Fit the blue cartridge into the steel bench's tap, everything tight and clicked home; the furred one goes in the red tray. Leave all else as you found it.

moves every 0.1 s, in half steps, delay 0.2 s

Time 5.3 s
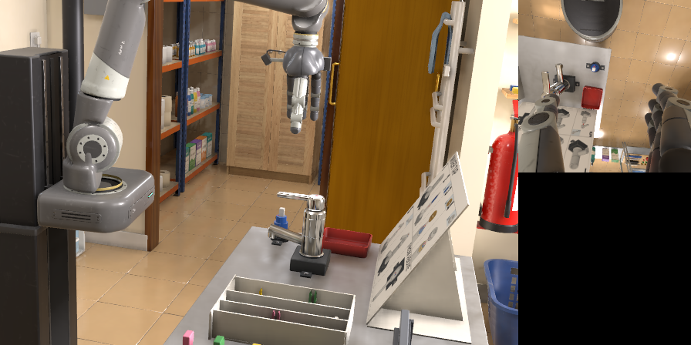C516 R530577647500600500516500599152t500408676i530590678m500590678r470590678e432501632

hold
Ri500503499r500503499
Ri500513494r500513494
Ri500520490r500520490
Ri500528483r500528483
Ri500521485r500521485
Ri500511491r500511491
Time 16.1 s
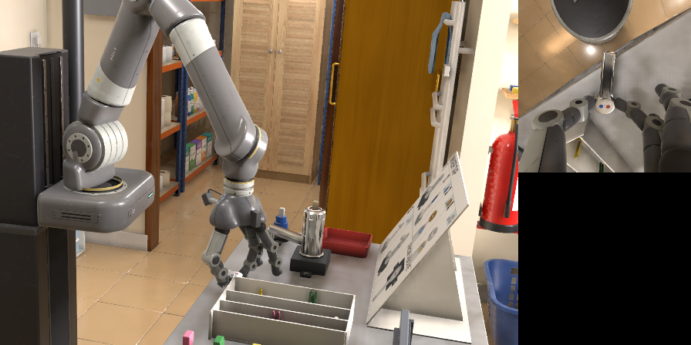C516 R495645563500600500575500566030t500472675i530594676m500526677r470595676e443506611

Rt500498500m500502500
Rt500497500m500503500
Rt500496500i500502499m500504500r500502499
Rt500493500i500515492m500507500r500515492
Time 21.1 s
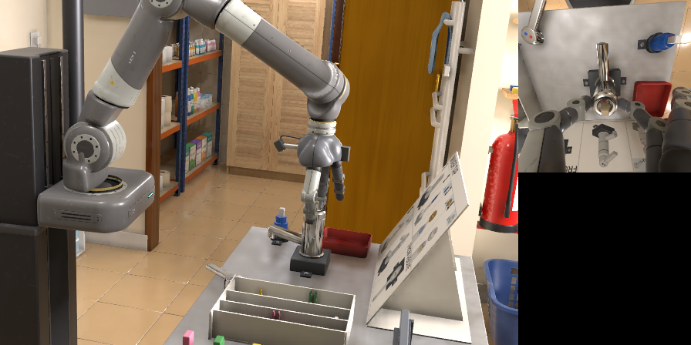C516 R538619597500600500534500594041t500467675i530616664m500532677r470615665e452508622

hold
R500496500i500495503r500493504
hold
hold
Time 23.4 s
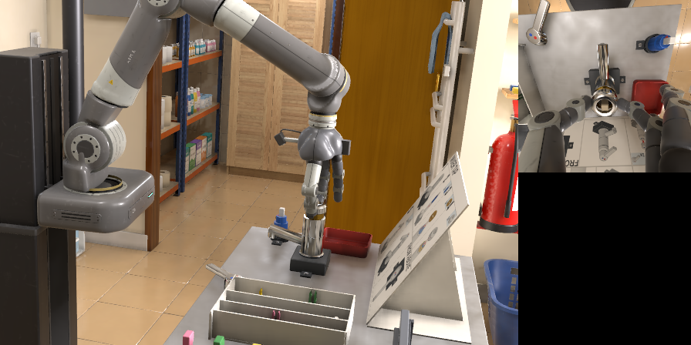C516 R538615597500600500534500594041t500466675i530601674m500531677r470594676e450508622

hold
R500486500
R500468500
R498452499500498500500
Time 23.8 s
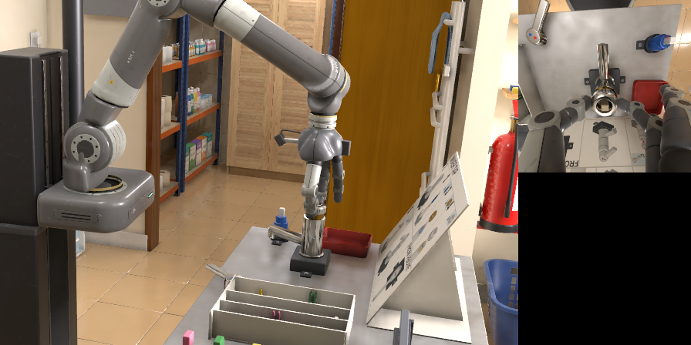C516 R538615597500600500534500594041t500466675i530601674m500531677r470594676e450508622

R494444500
R477450500500490500500
R456462499500480500500
R436480496499474502500
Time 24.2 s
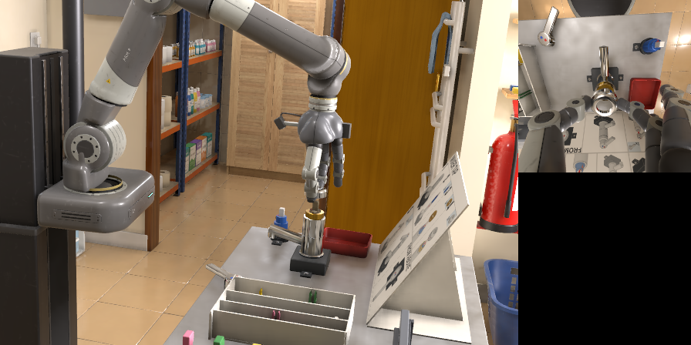C516 R538606597500600500533500594041t500466675i530601674m500531677r470594676e447506622

R424494494501468503500
R420500497501466503500
R420504497500466500500
R423524496500468500500
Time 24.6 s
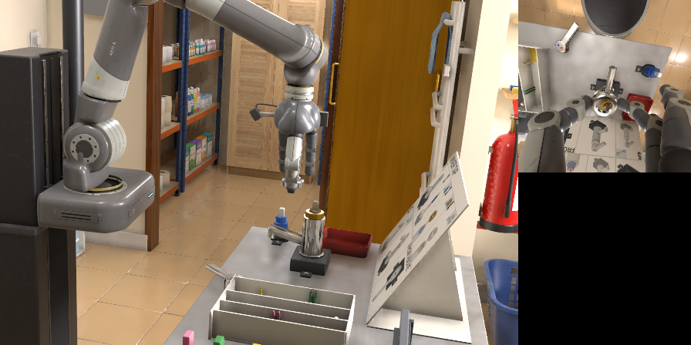C516 R522601596500600500510500599041t500466675i530601674m500531677r470594676e434502623

R429548496499470502500
R455572496499480502500
R477590498499490502500i500499500m500461484
R492600499t500527490m500462484
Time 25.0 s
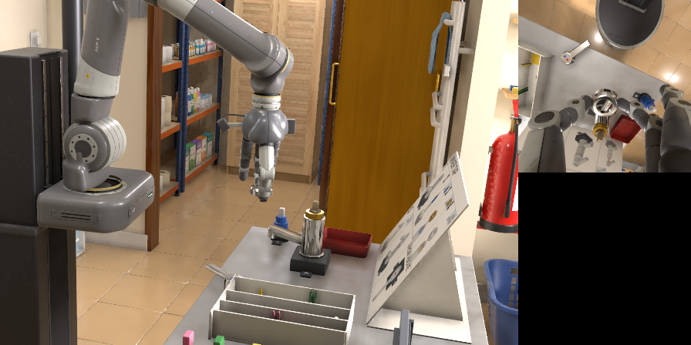C516 R506608595501600500487501599041t500466675i530601674m500531677r470594676e421499625

R498600499t500527491i500498501m500463485
R498598499t500526491i500497501
R500592500
R500572500i500497501m500463486
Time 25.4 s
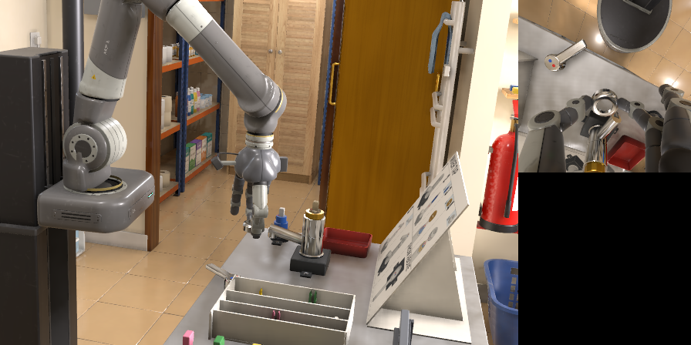C516 R505627595499600499484500599041t500467675i530599674m500531677r470594676e430501623

R500550500501500498500i500498501m500464486
R500532500
R500522500t500519494m500472490
R500510500t500507499i500501500m500490498
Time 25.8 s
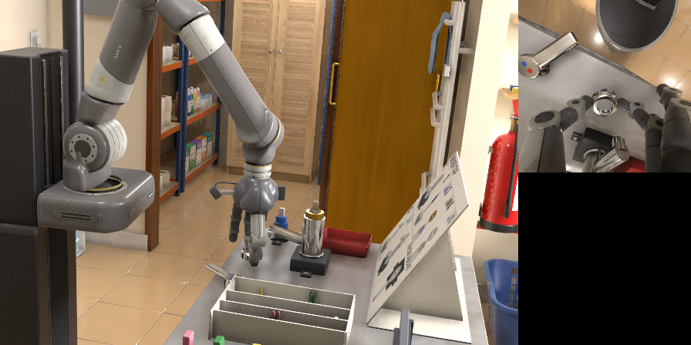C516 R505644595500600500484500599041t500467675i530596676m500531677r470594676e441504620

Rt500499500m500501500
R500500500t500498500m500502500
Rt500497500m500502500
Rt500496500m500503500
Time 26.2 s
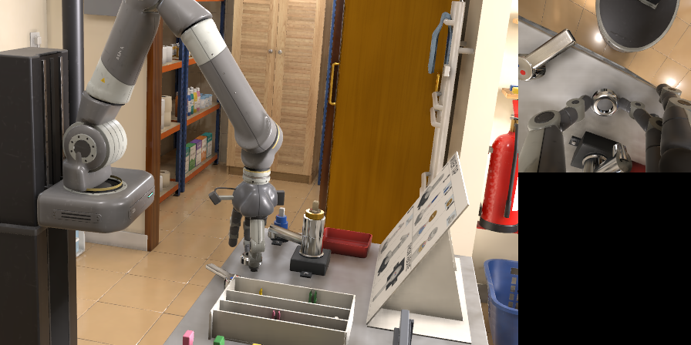C516 R504647595500600500484500599045t500465676i530596676m500534678r470594676e443505619

Rt500494500i500513492m500505500r500514493
Ri500520487m500505500r500517491
Ri500520487m500503500r500520488
Ri500514490r500515490
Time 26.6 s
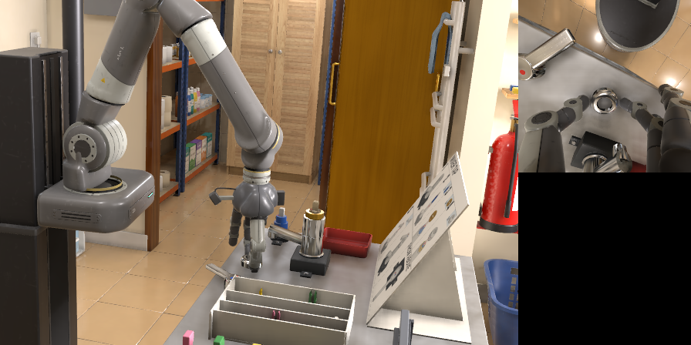C516 R505647595500600500484500599053t500461676i530603673m500538678r470601673e443505619

Ri500509493r500511492
Ri500507495r500509493
hold
hold
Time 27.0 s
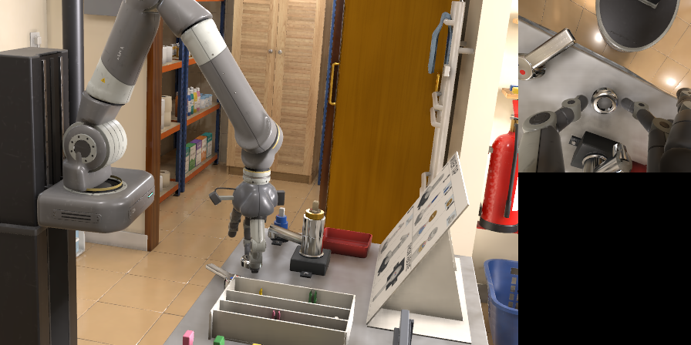C516 R505647595500600500484500599057t500459676i530621660m500539678r470620661e443505619

R500484500
R500466500
R499438502
R499416502
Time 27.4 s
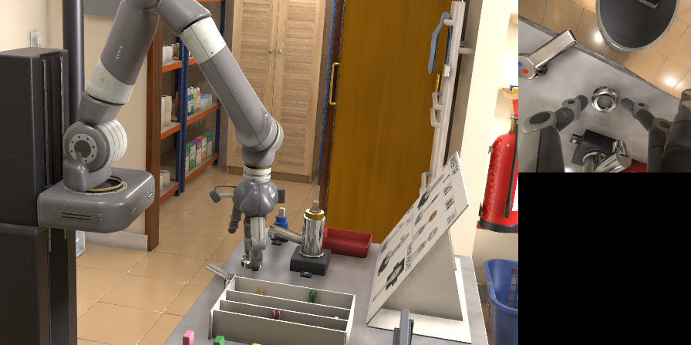C516 R505645595500600500484500599057t500459676i530624657m500539678r470624657e442504620

R500402500
R501398498
R503398499
R508400501499504502500t500504500m500496500
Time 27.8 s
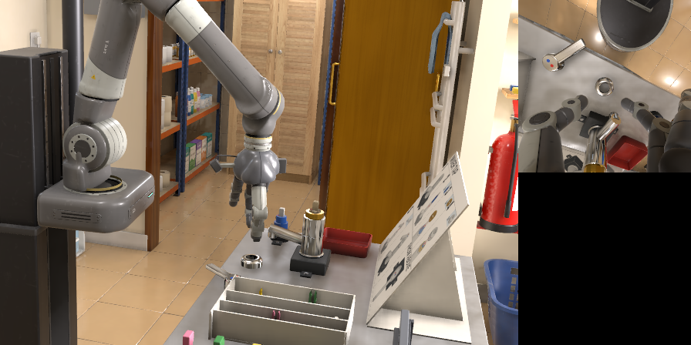C516 R504626595501600500484500599057t500459676i530624657m500539678r470624657e430501623

R526410503501514503500t500506499i500498501m500490498r500499501
R545426504501524503500t500503500i500500499m500497500r500501499
R563456503499530502500t500508499i500499501m500489498r500498502
R569482504500534500500t500500501i500502499m500503501r500501499
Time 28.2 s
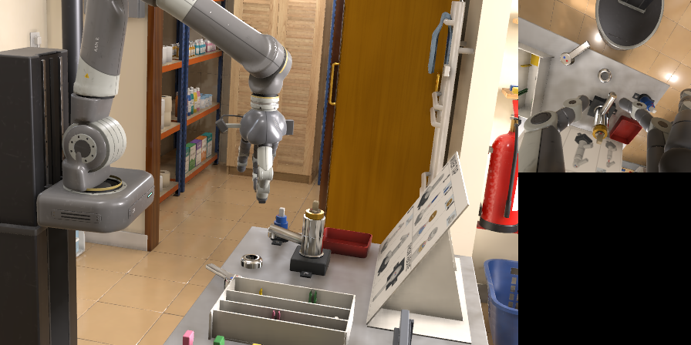C516 R508605595501600500491500600048t500462675i530623658m500534677r470624658e421499625

R571496504500534500500m500503501
R571500504500534500500
R571502504500536500500
R567506503501534498500t500499500
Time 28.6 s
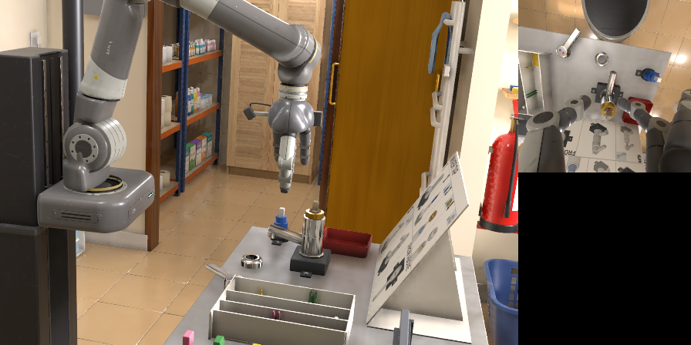C516 R521601596500600500513500599046t500464676i530625657m500533678r470624657e431501623

R554530503501528498500
R540554502501520498500
R521562501499510497500
R506556500e521508506
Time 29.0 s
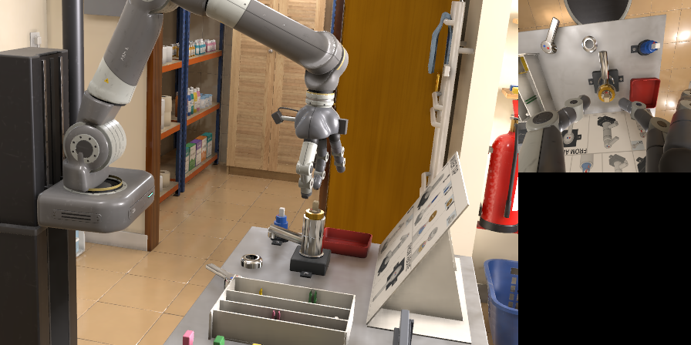C516 R536605597499600500540500592049t500463676i530625657m500535678r470625657e445505622

R498544499
R498532499501506498500
R499518497500538500500
R498506499500572500500
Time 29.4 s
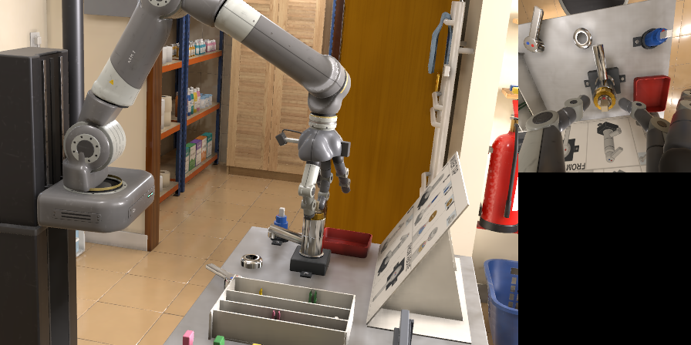C516 R538616597500600500543501591049t500462676i530625657m500535678r470625657e451508622

R501500503501586498500
R500498500500588500500
R499500497500590500500
R500500500500584500500
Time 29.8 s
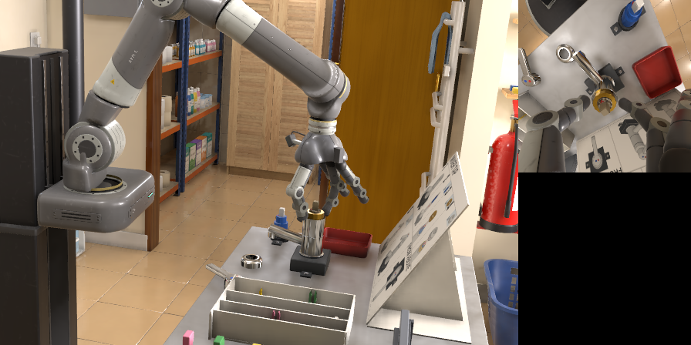C516 R538618597500600500583500555049t500462676i530625657m500535678r470625657e452508624

R499500502500550500500
R500500500500516500500
hold
Rt500505500m500496500
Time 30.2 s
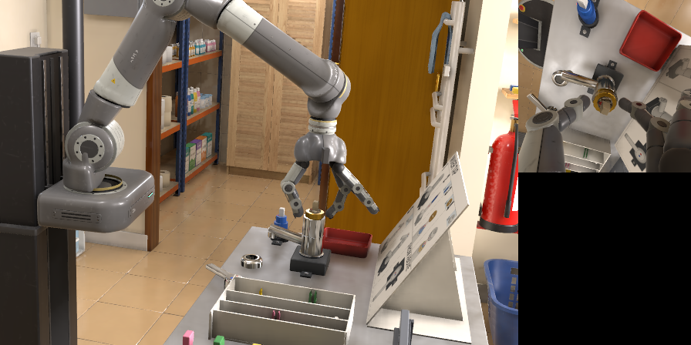C516 R538618597500600500600500509049t500462676i530625657m500535678r470625657e453509626

Rt500512500m500488500
Rt500507499i500499501m500490498r500498502
Rt500503500i500500499m500499500r500500501
Rt500508498i500499501m500488497r500498502
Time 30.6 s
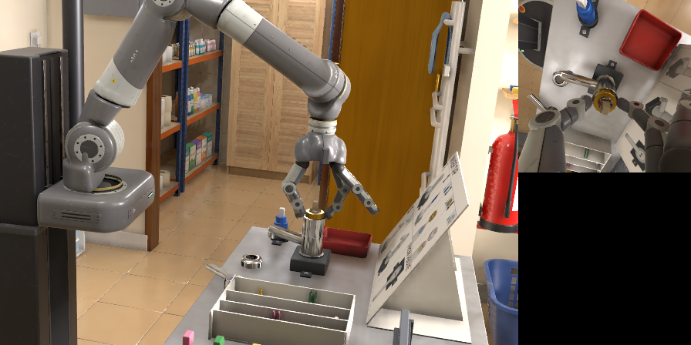C516 R538618597500600500600500509038t500468676i530625657m500530678r470625657e453509626

Rt500519494i500497503m500472490r500495504
Rt500528489i500495504m500458481r500492507
Rt500528488i500491507m500458480r500492506
Rt500529488m500458480r500494505
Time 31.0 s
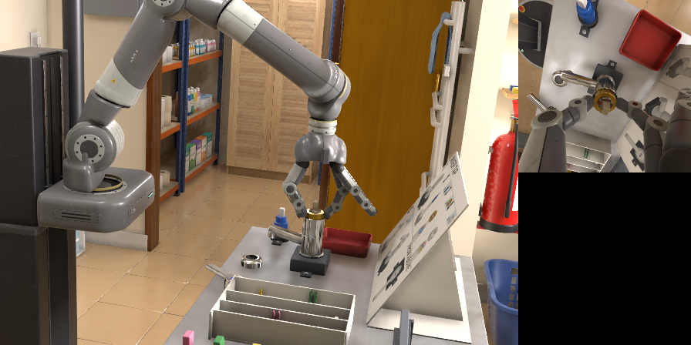C516 R538618597500600500600500510035t500470676i530621660m500528678r470619662e453509626

Ri500492506m500460481r500494504
Ri500492505r500493505
Ri500492505r500494504
hold
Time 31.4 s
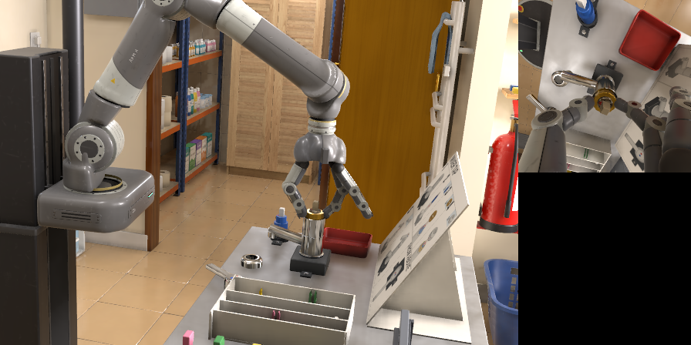C516 R538618597501600500600499509032t500471676i530613667m500526677r470612668e452508626

R500500500499498502500i500494504
R500500500499486502500
R500500500500474500500i500496502m500460482r500498501
R500500500500466500500i500499500
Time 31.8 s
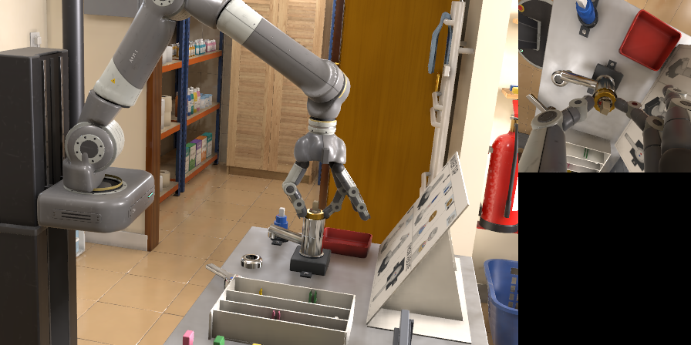C516 R538618597500600500599500511033t500470676i530604673m500527677r470606671e453509626

R499500502499460502500
R500500500499454502500i500498501m500459481r500498501
R498500499499446502500
R498500499499432502500
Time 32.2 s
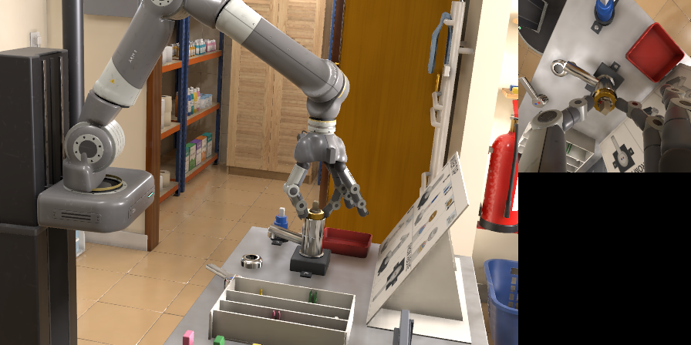C516 R538618597501600500593499537033t500470676i530601674m500527677r470604673e452508625

R498500499499426502500i500498501r500498501
R498500499499452502500
R498500499499482502500
Ri500499500r500498501
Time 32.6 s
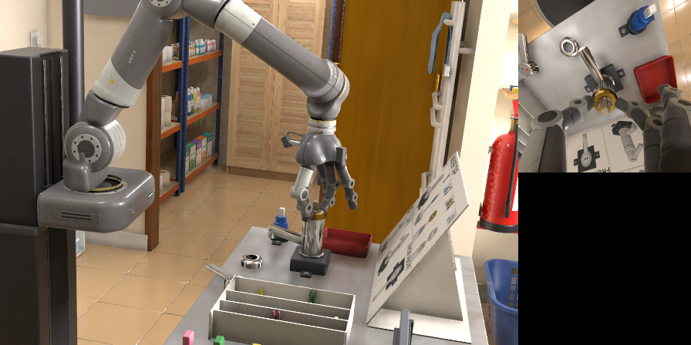C516 R538618597501600500565499576033t500471676i530598675m500527677r470602674e451508623

hold
R497500501499494502500t500527489i500498500m500462483r500498501
R497500501499458502500t500521493i500497501m500469489r500497501
R498500499497420501500t500516495i500496501m500478493
